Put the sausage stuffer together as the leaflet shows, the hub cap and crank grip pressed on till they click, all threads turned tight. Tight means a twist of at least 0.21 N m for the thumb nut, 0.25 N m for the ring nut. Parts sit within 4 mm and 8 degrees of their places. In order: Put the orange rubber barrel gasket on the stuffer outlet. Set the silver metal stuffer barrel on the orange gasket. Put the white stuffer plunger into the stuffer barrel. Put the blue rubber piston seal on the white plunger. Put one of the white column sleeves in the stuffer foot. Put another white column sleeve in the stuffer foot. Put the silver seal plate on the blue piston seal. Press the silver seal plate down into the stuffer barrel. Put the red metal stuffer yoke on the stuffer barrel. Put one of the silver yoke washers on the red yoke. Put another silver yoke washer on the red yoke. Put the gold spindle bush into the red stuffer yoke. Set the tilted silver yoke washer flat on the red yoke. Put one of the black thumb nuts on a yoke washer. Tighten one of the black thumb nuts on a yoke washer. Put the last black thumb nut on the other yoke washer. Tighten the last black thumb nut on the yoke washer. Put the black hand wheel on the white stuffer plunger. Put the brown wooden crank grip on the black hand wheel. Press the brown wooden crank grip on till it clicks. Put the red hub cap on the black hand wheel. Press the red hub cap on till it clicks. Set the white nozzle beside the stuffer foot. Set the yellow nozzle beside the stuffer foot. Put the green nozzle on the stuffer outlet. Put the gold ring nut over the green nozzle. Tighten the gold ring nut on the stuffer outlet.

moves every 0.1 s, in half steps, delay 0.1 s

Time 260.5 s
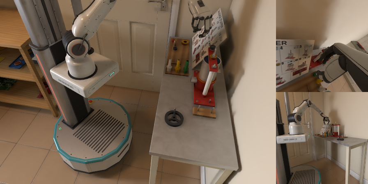C546 R591651523501600500549500413042t521535676i534598678m509598678r486557594l470555585e477578503

R455566577502492501500
R458570576502490501500
R461572572502492501500
R464574571503492500500
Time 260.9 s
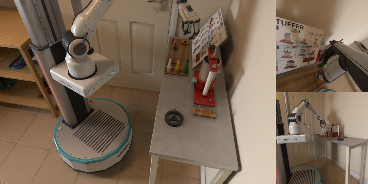C546 R582666540500600500555499416042t521535676i534598678m509598678r486557594l470555585e475580510

R469576572503492500500
R471576572502492501500
R477578571500492500500
R481576569501492498500
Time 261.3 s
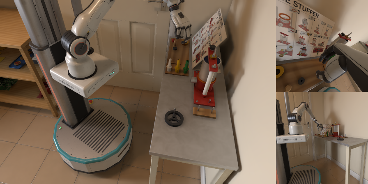C546 R575683556500600500560500420042t521535676i534598678m509598678r486557594l470555585e475587519

R485570557503492500500
R490558545503492500500
R495532522
R498508506
